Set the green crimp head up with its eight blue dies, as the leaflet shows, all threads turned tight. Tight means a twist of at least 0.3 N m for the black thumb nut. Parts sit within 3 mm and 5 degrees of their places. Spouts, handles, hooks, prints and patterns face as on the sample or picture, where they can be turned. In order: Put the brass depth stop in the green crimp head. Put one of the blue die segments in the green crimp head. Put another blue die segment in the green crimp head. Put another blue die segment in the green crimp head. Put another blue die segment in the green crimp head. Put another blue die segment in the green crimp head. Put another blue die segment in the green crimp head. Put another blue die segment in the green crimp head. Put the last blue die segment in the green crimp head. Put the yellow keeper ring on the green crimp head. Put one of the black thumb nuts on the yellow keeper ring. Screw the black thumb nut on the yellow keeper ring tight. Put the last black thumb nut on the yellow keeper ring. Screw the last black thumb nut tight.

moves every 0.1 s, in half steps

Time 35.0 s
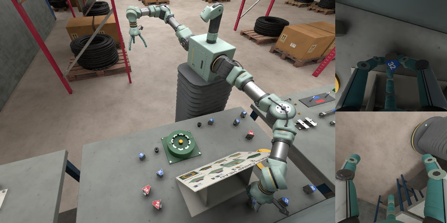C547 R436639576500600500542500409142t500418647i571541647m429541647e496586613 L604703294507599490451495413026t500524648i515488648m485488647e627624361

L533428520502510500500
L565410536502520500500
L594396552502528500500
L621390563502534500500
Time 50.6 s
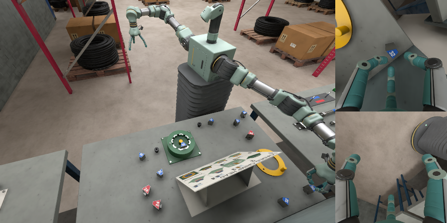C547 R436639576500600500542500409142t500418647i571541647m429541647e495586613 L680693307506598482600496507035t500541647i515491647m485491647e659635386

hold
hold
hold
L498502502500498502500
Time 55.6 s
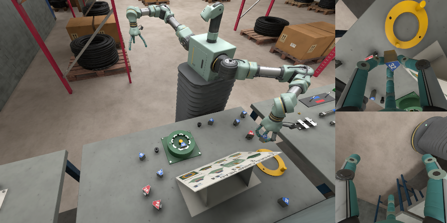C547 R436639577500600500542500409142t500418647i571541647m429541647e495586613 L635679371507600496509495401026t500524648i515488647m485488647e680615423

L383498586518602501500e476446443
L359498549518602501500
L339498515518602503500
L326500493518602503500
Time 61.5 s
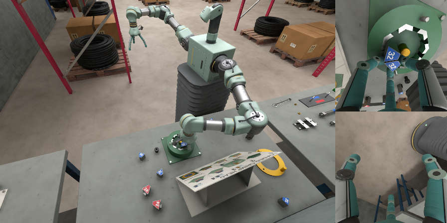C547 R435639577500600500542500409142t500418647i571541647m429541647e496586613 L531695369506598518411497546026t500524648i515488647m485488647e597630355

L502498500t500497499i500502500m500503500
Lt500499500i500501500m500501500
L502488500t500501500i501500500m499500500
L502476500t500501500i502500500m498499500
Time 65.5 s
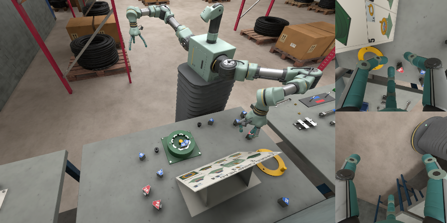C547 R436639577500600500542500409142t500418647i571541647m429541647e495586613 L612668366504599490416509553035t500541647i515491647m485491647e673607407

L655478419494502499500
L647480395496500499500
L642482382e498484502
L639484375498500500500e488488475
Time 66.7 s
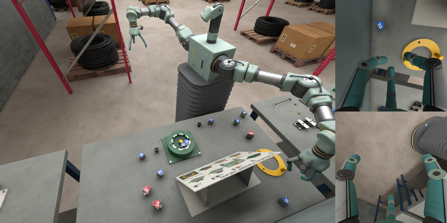C547 R436639576500600500542500409142t500418647i571541647m429541647e495586613 L653677313504599486417511554035t500541647i515491647m485491647e663611389

L440598375
L448578397
L460556421
L474532453
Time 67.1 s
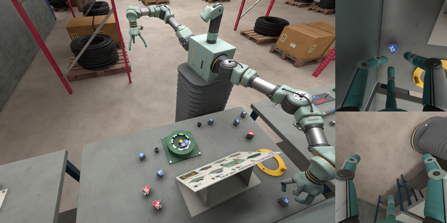C547 R435639576500600500542500409142t500418647i571541647m429541647e495586613 L645691296505599486417512554035t500541647i515491647m485491647e647619373

hold
hold
L498498500498500502500
hold
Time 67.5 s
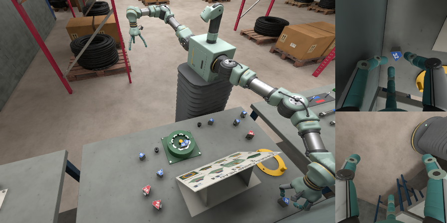C547 R436639576500600500542500409142t500418647i571541647m429541647e496586613 L644693292505599485417512554035t500541647i515491647m485491647e643621370

hold
L502506500
L504516499
L506532499e487516492
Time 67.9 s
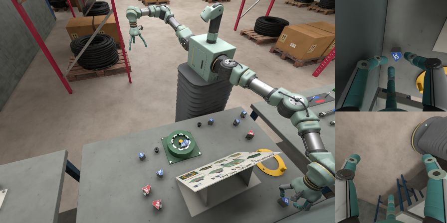C547 R436639576500600500542500409142t500418647i571541647m429541647e496586613 L644694292504599485417512554035t500541647i515491647m485491647e643621370

L504544499e485522493
L504548501e485524491
L502544500i500499500
L500534502i500498500
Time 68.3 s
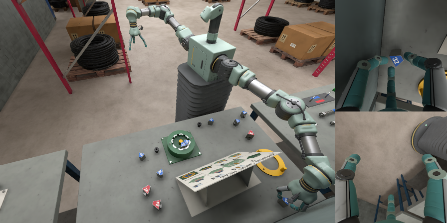C547 R435639577500600500542500409142t500418647i571541647m429541647e496586613 L644701292504599484417512554034t500541647i515492646m485491647e641624369

L498524502i501497501
hold
hold
Li502499501
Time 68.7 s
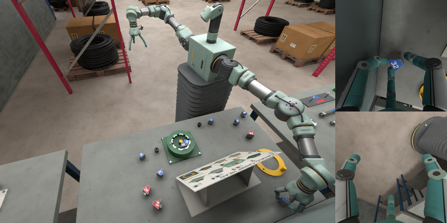C547 R436639576500600500542500409142t500418647i571541647m429541647e496586613 L644704292504599484417512554035t500541647i515490647m485491647e640625369

Li502500500
Li502501500
Li502502499
Lt500490500i502500499
Lt500480500i500500499
Li499498500
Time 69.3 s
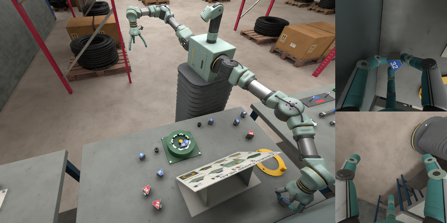C547 R436639576500600500542500409142t500418647i571541647m429541647e496586613 L643704292504599484417512554028t500531648i515492646m485491647e640625369

Lt500482499i499497501
Lt500478496i499499502m501502500
Lt500476493i500502501m502506499
Lt500473489i500508500m503510498
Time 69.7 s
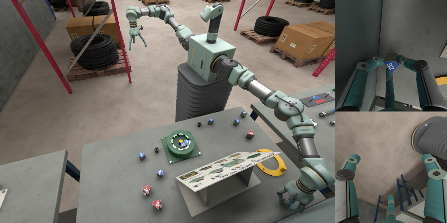C547 R435639577500600500542500409142t500418647i571541647m429541647e496586613 L643704292504599484417512554028t500523649i514485648m484485648e640625369

Lt500474486i501515498m504517496
Lt500476486i500519495m505522493
Lt500480487i499519494m508523491
hold
hold
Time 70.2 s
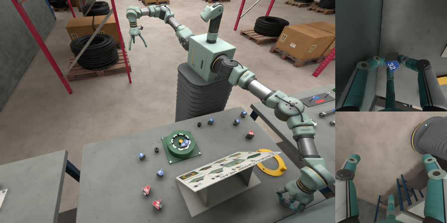C547 R436639577500600500542500409142t500418647i571541647m429541647e495586613 L644704292504599484417512554026t500525648i515488647m485488647e641625369

hold
hold
L502486502
L501472504
L507446518502502500500
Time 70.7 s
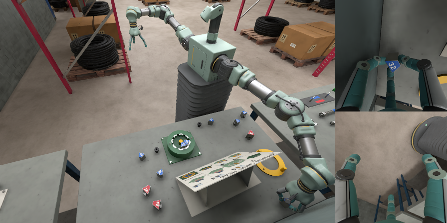C547 R436639576500600500542500409142t500418647i571541647m429541647e495586613 L644703292504599484417512554026t500526648i515490647m485490647e641625369

L516420535502506500500
L531396565502510500500
L544376591500512498500e605442591
L555366612500516498500
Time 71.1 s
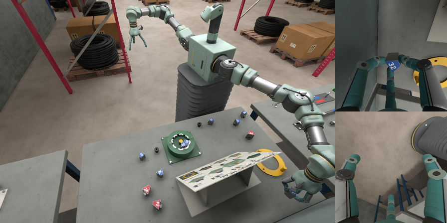C547 R436639576500600500542500409142t500418647i571541647m429541647e496586613 L647691299504599485419511557026t500526648i515490647m485490647e652619377

L557364622500516498500
L558364627502518500500
L554368628502518500500e575422622
L537380629502518500500
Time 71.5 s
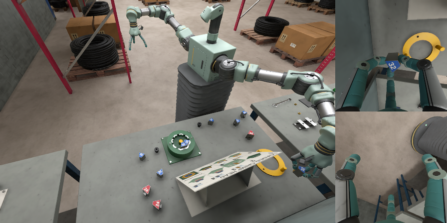C547 R436639576500600500542500409142t500418647i571541647m429541647e495586613 L656669319503599485425512565026t500526648i515490647m485490647e666608395

L512396632502516500500
L471422637
L432442638502508500500e535466598
L403460641
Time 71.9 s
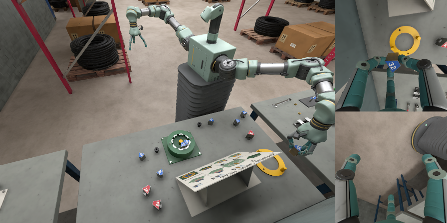C547 R436639577500600500542500409142t500418647i571541647m429541647e495586612 L652657339503599485429512570026t500526648i515490647m485490647e674599412

L385470640502506500500
L376478632504508503500
L368486620504512503500e506494523
L357500592504522503500e493508474
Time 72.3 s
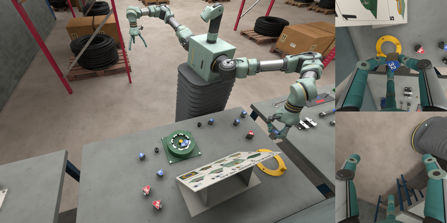C547 R436639577500600500542500409142t500418647i571541647m429541647e495586613 L634654358502599486432512573026t500526648i515490647m485490647e676596421

L344514563504534501500e479516427
L333528534506544501500e460522383
L324536515506552501500e440524353
L322540506506556503500e418530339
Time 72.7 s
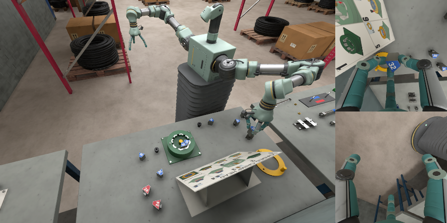C547 R436639577500600500542500409142t500418647i571541647m429541647e495586613 L612657364500599487447511584026t500526648i515490647m485490647e672599408

L319540501504558503500
L318540503504558503500
L320540504503558505500
L320540504501558504500e356556354
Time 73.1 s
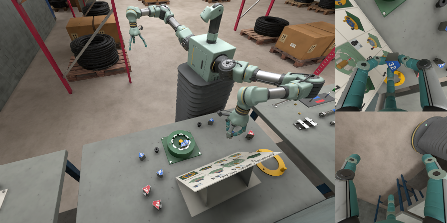C547 R435639576500600500542500409142t500418647i571541647m429541647e495586613 L582665364495599490477508597026t500526648i515490647m485490647e656603384

L320540504501558504500e346570366
L318540503501558504500
L318540503501556504500
L318540503499556506500
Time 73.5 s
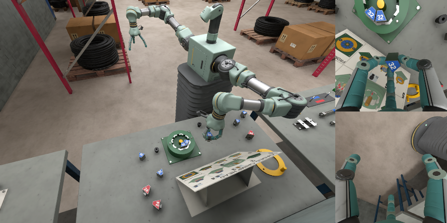C547 R435639576500600500542500409142t500418647i571541647m429541647e496586613 L558670364492599493503508600026t500526648i515490647m485490647e633614364

L320540504499556506500
L324538504497556506500
L333536504497554506500e337570470
L361528505497546506500
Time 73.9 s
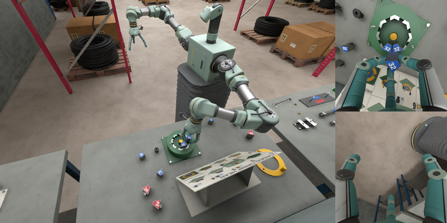C547 R435639576500600500542500409142t500418647i571541647m429541647e496586613 L528678364487599495534509594026t500526648i515490647m485490647e607627356

L394520503497534504500
L436510503497522504500
hold
L489498502
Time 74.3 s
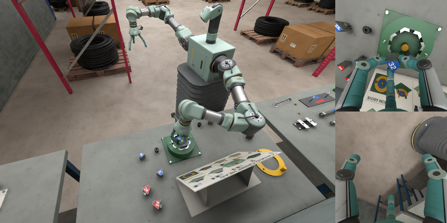C547 R435639577500600500542500409142t500418647i571541647m429541647e496586613 L517680364486599496545510589026t500526648i515490647m485490647e595631355

hold
hold
hold
hold
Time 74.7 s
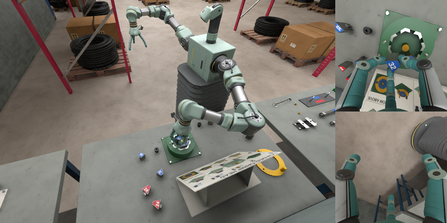C547 R435639577500600500542500409142t500418647i571541647m429541647e496586613 L517680364485599496546511588026t500526648i515490647m485490647e594631355

L502500498
L503502496502498500500
L503506494
L501508496
